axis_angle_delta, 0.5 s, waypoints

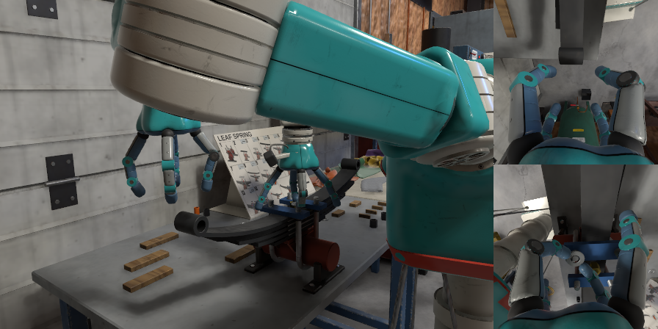R 315 73 166, -1 1 -100, 57 -82 -1, 22, tips 0 -19 111, 79 0 120, 0 17 111, -80 0 120. L 376 367 262, -1 -1 -100, -78 -63 1, 77, tips 0 45 123, 45 0 123, 0 -45 123, -45 0 123. Base. Camera 18 755 381, 51 -84 -17, -86 -52 -3

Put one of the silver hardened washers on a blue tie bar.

right position: -0.1 -0.1 -0.6; gripper: 0.7; thumb: 0.0 0.4 -0.2; index: 0.0 0.0 0.0; middle: 0.0 -0.4 -0.3; ring: 0.0 0.0 0.0
left position: 0.0 0.0 0.0; gripper: 7.7; thumb: 0.0 0.0 0.0; index: 0.0 0.0 0.0; middle: 0.0 0.0 0.0; ring: 0.0 0.0 0.0
